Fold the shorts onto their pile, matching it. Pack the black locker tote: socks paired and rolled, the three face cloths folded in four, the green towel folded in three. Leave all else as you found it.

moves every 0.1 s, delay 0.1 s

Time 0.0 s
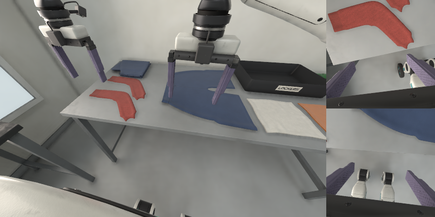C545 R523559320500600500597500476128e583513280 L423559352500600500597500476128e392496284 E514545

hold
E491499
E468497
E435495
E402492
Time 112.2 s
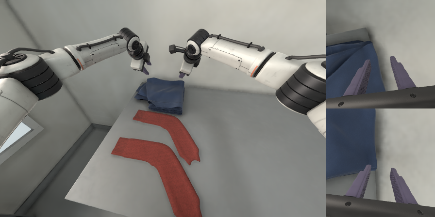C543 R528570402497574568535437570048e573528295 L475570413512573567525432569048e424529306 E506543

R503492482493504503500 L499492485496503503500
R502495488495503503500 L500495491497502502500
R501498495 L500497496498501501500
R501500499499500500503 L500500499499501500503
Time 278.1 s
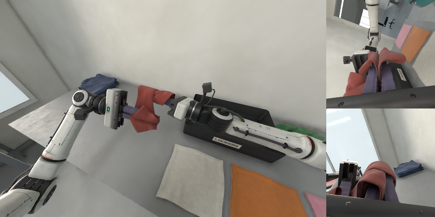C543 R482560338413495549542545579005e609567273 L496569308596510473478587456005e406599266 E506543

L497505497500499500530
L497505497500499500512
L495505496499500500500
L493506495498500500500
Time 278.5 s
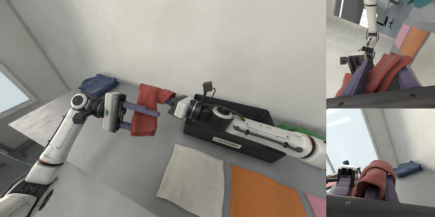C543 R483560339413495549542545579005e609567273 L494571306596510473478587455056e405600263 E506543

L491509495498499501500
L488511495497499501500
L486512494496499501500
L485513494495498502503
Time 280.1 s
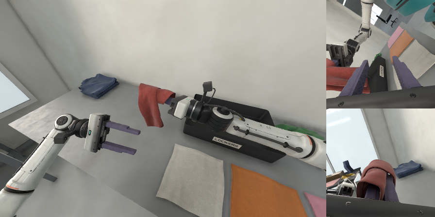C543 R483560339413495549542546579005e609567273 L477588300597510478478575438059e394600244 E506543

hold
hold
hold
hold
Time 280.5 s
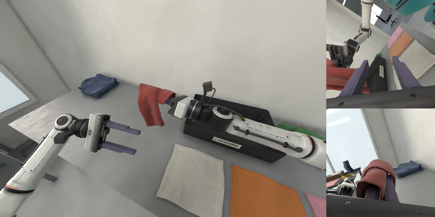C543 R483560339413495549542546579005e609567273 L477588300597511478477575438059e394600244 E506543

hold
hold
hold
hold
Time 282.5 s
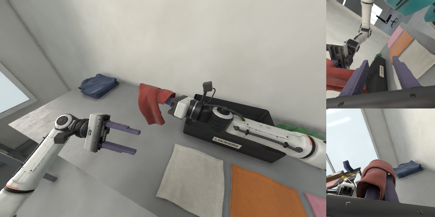C543 R483560339413495549542546579005e609567273 L477588300597511478478575438059e394600244 E506543

hold
hold
hold
hold
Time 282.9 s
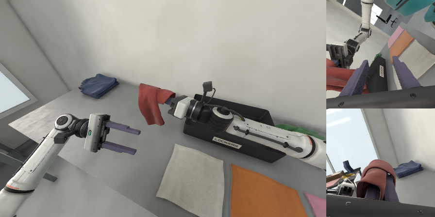C543 R483560339413495549542546579005e609567273 L477588300597511478478575438059e394600244 E506543

hold
hold
hold
hold
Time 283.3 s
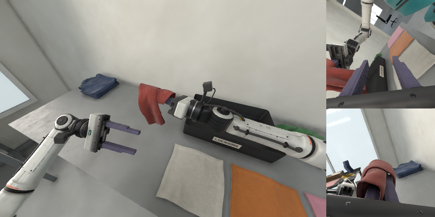C543 R483560339413495549542546579005e609567273 L477588300597511478478575438059e394600244 E506543

hold
hold
hold
Re499503499
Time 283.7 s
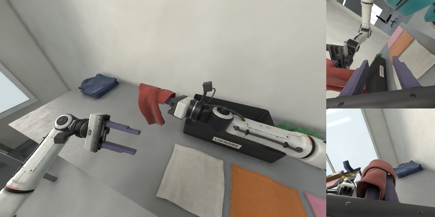C543 R483560339413495549542546579005e609567273 L477588300597511478478575438059e394600244 E506543

Re498507498
Re498508497
Re498508497
Re497509497
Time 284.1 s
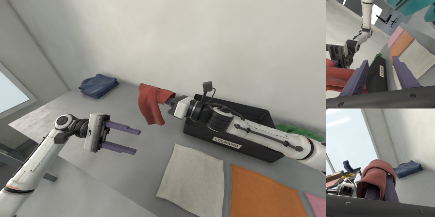C543 R483560339413495549542546578005e608569272 L477588300597511478478575438059e394600244 E506543

Re497510497
Re497510497
Re496510497
Re496511496
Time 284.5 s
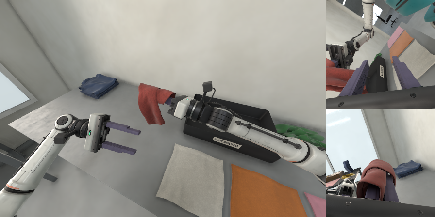C543 R483560339413495549542546578005e607573271 L477588300597510478478575438059e394600244 E506543

R500500501e494513495
Re493516494
Re491518493
Re489522491
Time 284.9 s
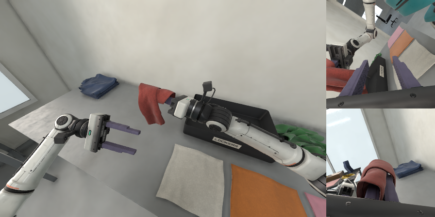C543 R483560339413495549542546578005e605579269 L477588300597511478477575438059e394600244 E506543

Re484526490
Re480530487
Re476529486
hold
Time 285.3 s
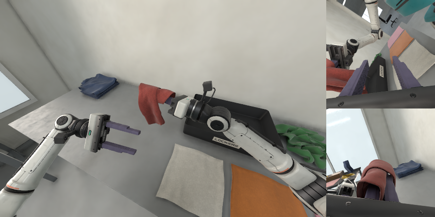C543 R483560339413495549542546579005e598589264 L477588300597511478478575438059e394600244 E506543

hold
hold
hold
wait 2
R501500501500501501500 L499499500
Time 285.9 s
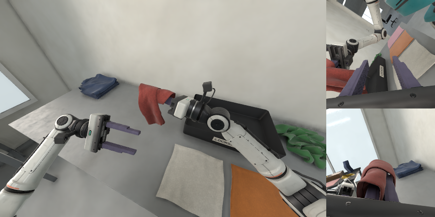C543 R483560339413495549542546579005e594594262 L477588300597511478478575438059e394600244 E506543

R502500502499501502500e498505497 L497499501499500501500
R503500502498500504500e498505496 L495498501499500503500
R504501502497501507500 L493496502499499504500
R505500502497502509500 L492495503500499506500
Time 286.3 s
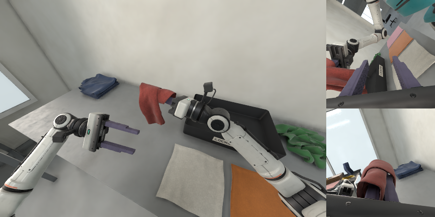C543 R484560340414492550540549577005e594596260 L476587300597513478476574437059e392598245 E506543

R506500503496501510500 L490495504499500507500
R507499504495501511500 L489494505499499507500
R507500504494501511500 L488494505499499507500
R507500503494500511500e500504494 L486493504499499508500
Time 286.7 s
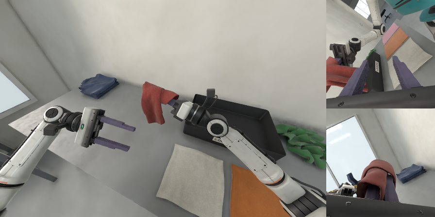C543 R486560341417482553533560572005e594597257 L471585302595523479469570436059e387593248 E506543

R507501504494500512500e492511490 L485493505499499509500
R507500504494500512500e484516486 L485493506499498510500
R507499504493499511500 L485494506498498510500
R506500503493498509500 L485493505498498510500
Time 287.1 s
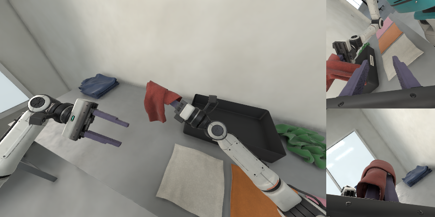C543 R490560343421473555521572566005e589603252 L464582304591536481461564434059e381586252 E506543

R506501503493498508500 L486494505499498510500
R505499502492498507500 L486494505499498509500
R504500502492497506500 L486495505499498509500
R505500502492497506500 L488496505499497509500
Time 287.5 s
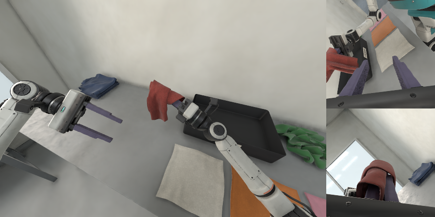C543 R492560344422471555510581557005e587604250 L458579306586549482454556431059e377578255 E506543

R505501502491497507500 L489496505499497509500
R504501502490497507500 L490497504499497508500
R504501503490497507500 L492498504500497507500
R505501503490497507500 L493500503500498506500
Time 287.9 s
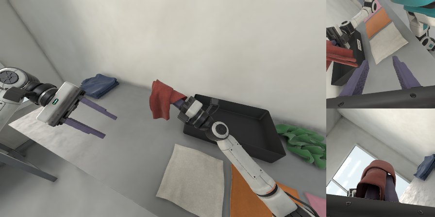C543 R494560345423471556499589545005e589604250 L453577308579559486450549428059e375573257 E506543

R505501502490497507500 L494500503499498506500
R505502502490496507500 L495500505499497506500
R505501503490496508500 L496500506500496506500
R505502503489496508500 L496501506500496506500
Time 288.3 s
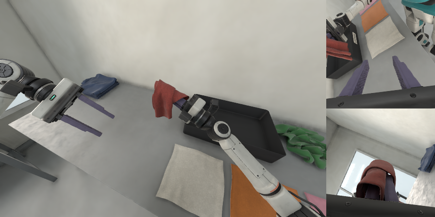C543 R496561346423471556487594531005e590603250 L450577310574566488449543426059e374569259 E506543

R504502502489496508500 L497501507500496506503
R504502502489496508500 L497500508500496506500
R504502502488496508500 L497500509500496506500
R505502502488496509500 L498501510499496506500
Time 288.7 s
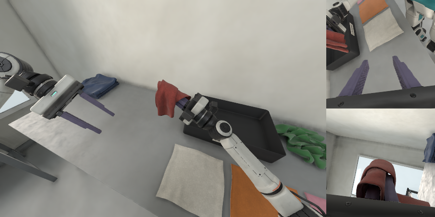C543 R498562347423471557473596512005e592602250 L449578314568573492450538422062e374567262 E506543

R505502502489496509500 L498501510499496506500
R504503503489496509500 L498501510500496506500
R505503503488496509500 L499501511501496506500
R505503502488496509500 L499500511501495506500
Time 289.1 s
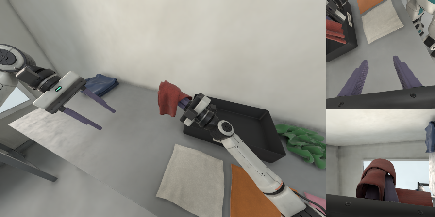C543 R500563348423471557462592496005e592602250 L448578317562578495451533419062e376566266 E506543

R504502502488496508500 L499501511500495506503
R504502502488496508500 L500501511500496505500e503493510
R505503502488496509500 L500501512500496505500e502491509
R504504502488496509500 L499501512501495505500
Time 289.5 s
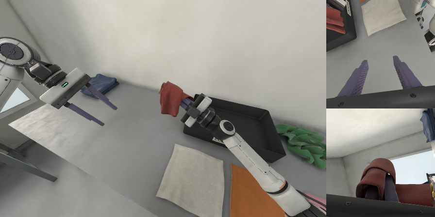C543 R502564349424472558450582474005e595601250 L448578323554584500454529416065e378562271 E506543

R504503502488496509500 L500501511501495505500
R504503502488496509500 L500501511501496505500
R505503502489496509500 L501501511501496504500e504495508
R504503502489496509500 L501501510501496504500e503493507
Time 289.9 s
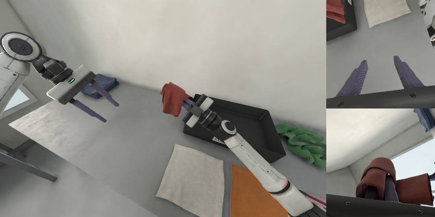C543 R504565350424472558441568456005e596600250 L448579328547588504458526413065e380561275 E506543

R504503502488496509500 L500500510501496504503
R504503502489496508500 L500501510501496503500
R504503502489496508500e500501499 L501501509500496503504e502495506
R503503502489496508500 L501501508501497503500
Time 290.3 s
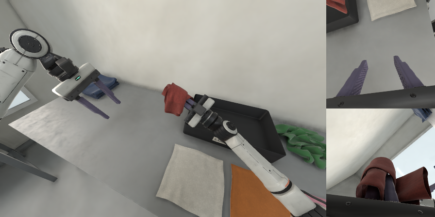C543 R506567351424472558437553444005e597600250 L448579332543590507462525411065e381560277 E506543

R503503502489496508500 L500501508501497503500
R504503502490497508500e499501498 L500501507501498502500
R504503502490497508500e498502497 L501500506501498502500e501494503
R503503501490497508500e500500499 L501500505500498502500e500494503
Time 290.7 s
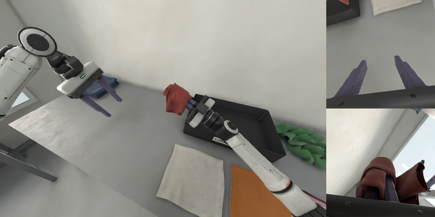C543 R507568352424472559435535432005e597600249 L448580336538592510464524410069e383558280 E506543

R503502501490497507500e500500500 L500500504500498501500
R503503502491497507500
R503502502491497507500 L500500501
R503503501491497507500e500501499 L500500501
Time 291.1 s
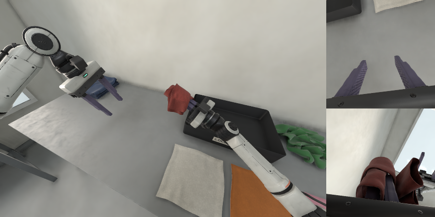C543 R509570353424472559436514425005e597600248 L448580337537592511466524409069e383557281 E506543

R503503501492497506500
R502503501492497506500e498502499
R502502502492497506500
R502502501493498505500
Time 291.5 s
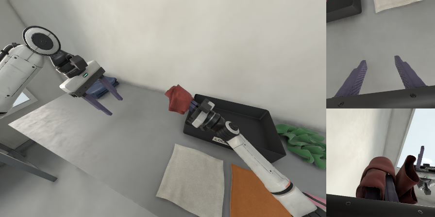C543 R510571353424473559439498421005e597601248 L448580337537592511466524409069e383557281 E506543

R502501501494498505500
R502501501494498505500e497502499
R502502501494498504500
R502502501495498504500
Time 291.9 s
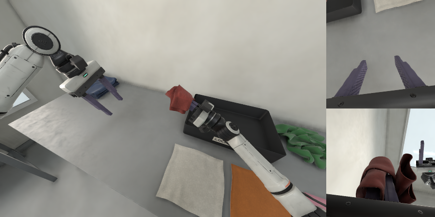C543 R511571354424473559442486420005e597601248 L448580337537592511466524409069e383557281 E506543

R502502501496499504500
R501502500496499503500
R501501500496499502500
R501500501497499502500
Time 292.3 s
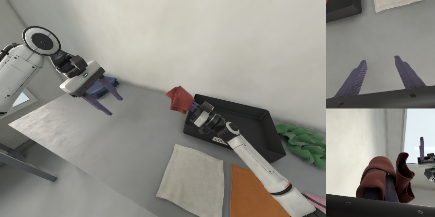C543 R512572354424473560445478420005e597601247 L448580337537592511466524409069e383557281 E506543

R500501501498499502500
hold
R500500500
R501500499499500500500
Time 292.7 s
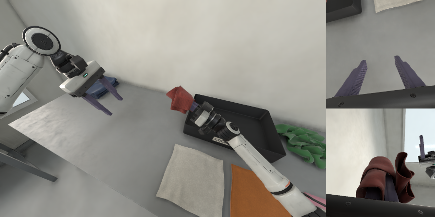C543 R512572354424473560446474420005e597601248 L448580337537592511466524409069e383557281 E506543

hold
hold
hold
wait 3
B500500495
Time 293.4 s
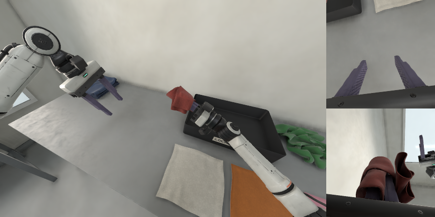C543 R512572354424474560446474420005e598600248 L448580337537592511466524409069e383557281 E506543

B500500481
L501500500 B500500463
L502500501500500501500 B500500451
R502500500 L502500501 B500500449
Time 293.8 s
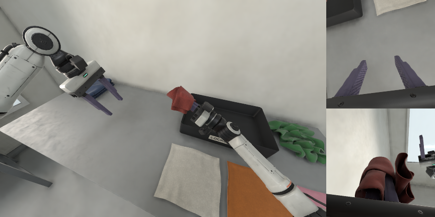C543 R512572354424474560446474420005e599600246 L448580337537592511466524409069e385557283 E506543

B500500457
B500500473
R498500500 L499500499
L498500499
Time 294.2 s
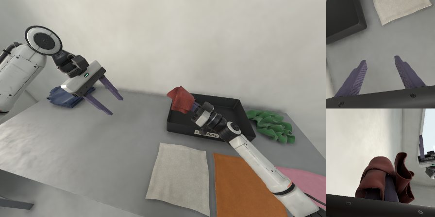C543 R512572354424474560446474420005e598600248 L448580338536593511466524409069e383557281 E506543

hold
hold
hold
hold
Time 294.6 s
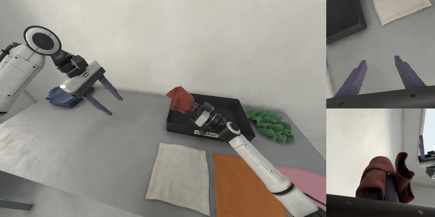C543 R512572354424474560446474420005e598600248 L448580337536593511466524409069e383557281 E506543

hold
R500502500 L500502500
R500507500e500507500 L500507500e500507500
R500515500e501515500 L500515500e500515500
R500522500e500521500 L500522500e500521500
